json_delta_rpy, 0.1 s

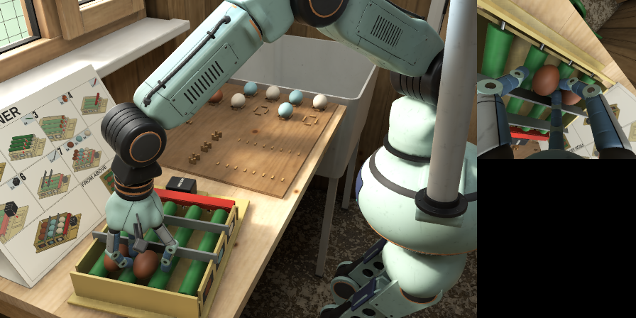R 383 513 79, 12 3 -99, 98 18 12, 41, tips 0 -57 147, 12 6 147, -13 7 148. Base. Camera -12 955 650, 34 -77 -55, -91 -41 0

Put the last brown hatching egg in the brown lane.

{"arm": {"grip": 0.28, "thumb": {"thumb_x": 0.0, "thumb_y": 2.2, "thumb_z": -0.5}, "middle": {"middle_x": 0.3, "middle_y": -0.2, "middle_z": -1.0}}}
